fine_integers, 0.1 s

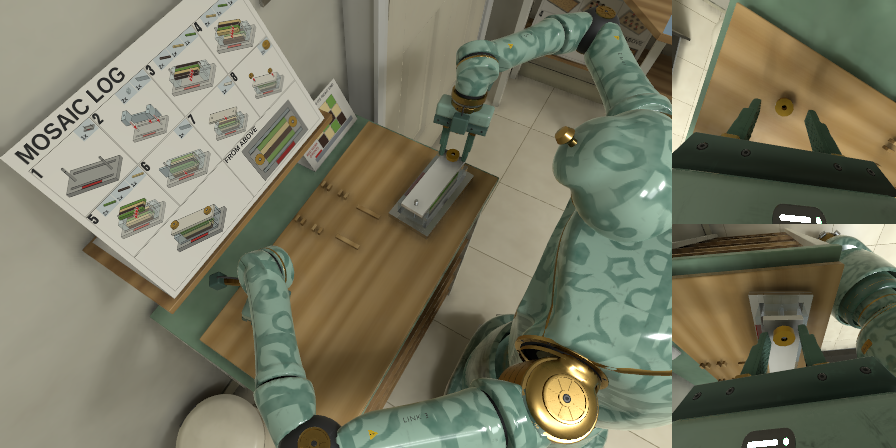R 430 -206 115, -5 27 -96, -99 -15 1, 39. L 595 298 72, 21 7 -98, 25 -97 -2, 62. Base. Camera 248 451 972, 32 -38 -87, -84 -54 -7
42961,-20641,11479,-22342,19221,3229,3917,59464,29777,7152,-30557,-3877,-3339,6235,0,0,0

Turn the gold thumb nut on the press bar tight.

42972,-20349,11465,-23265,20028,1416,3917,59481,29801,7125,-30562,-3878,-3334,6234,0,-9,1
